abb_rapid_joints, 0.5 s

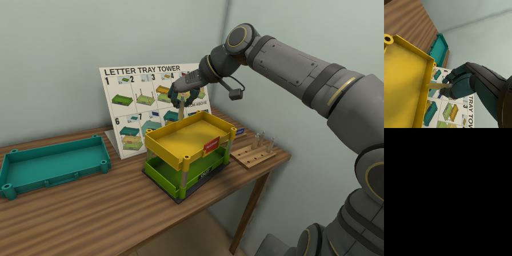R joints 76 -14 58 89 39 62 -82, 494 -7 232, 36 -32 -88, 65 76 -1, 8, tips 11 30 105, 18 52 105, 3 49 103. Torso joints 326. Camera 172 360 450, 52 -68 -51, -75 -66 12
MoveAbsJ [76.4,-14.1,57.6,89.0,38.8,61.8,-81.9], vmax, fine, tool0;
g_MoveTo 8.0;
Set_thumb [11.5,30.1,105.0];
Set_index [18.2,52.2,104.8];
Set_middle [2.9,49.2,103.4];
Set_torso [326.0];

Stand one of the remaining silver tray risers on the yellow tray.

MoveAbsJ [61.8,11.5,75.7,80.1,-1.1,52.6,-56.1], vmax, fine, tool0;
g_MoveTo 0.0;
Set_thumb [11.8,38.3,102.7];
Set_index [17.8,48.5,103.6];
Set_middle [3.4,46.4,102.2];
